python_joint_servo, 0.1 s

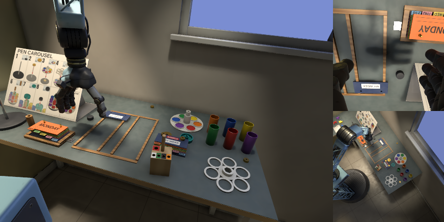R joints 11 42 21 113 -28 30 -47, 663 70 914, 1 1 -100, 23 97 1, 137, tips 0 -82 176, 30 79 178, 0 79 178, -30 79 178. Torso joints 580. Camera 55 -239 1268, 88 -4 -48, 1 -100 9
arm.servo_j([0.186, 0.725, 0.374, 1.967, -0.485, 0.524, -0.816])
arm.gripper.move(0.137)
arm.move_thumb(0.000, -0.082, 0.176)
arm.move_index(0.030, 0.079, 0.178)
arm.move_middle(0.000, 0.079, 0.178)
arm.move_ring(-0.030, 0.079, 0.178)
torso.move(0.580)

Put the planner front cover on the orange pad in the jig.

arm.servo_j([0.246, 0.766, 0.381, 1.874, -0.488, 0.580, -0.897])
arm.move_thumb(0.000, -0.081, 0.176)
arm.move_index(0.030, 0.078, 0.178)
